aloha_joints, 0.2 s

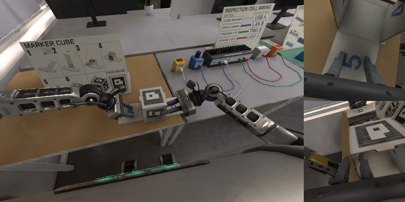R joints 3 47 -23 112 -71 63 -76, 329 -102 819, -2 93 -36, 100 3 1, 22. L joints 74 45 -105 112 -102 38 -17, 378 56 758, 6 -54 -84, -99 -11 0, 44. Torso joints 351. Base. Head -9 55. Camera 110 -11 1213, 57 -9 -82, -16 -99 0
[1.293, 0.779, -1.840, 1.947, -1.775, 0.667, -0.300, 0.40, 0.054, 0.814, -0.395, 1.952, -1.242, 1.106, -1.335, 0.20, 0.351, 0.000, 0.000, 0.000, -0.160, 0.960]

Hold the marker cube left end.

[1.285, 0.769, -1.848, 1.934, -1.785, 0.669, -0.298, 0.40, 0.033, 0.869, -0.346, 1.939, -1.193, 1.140, -1.366, 0.23, 0.350, 0.000, 0.000, 0.000, -0.160, 0.959]
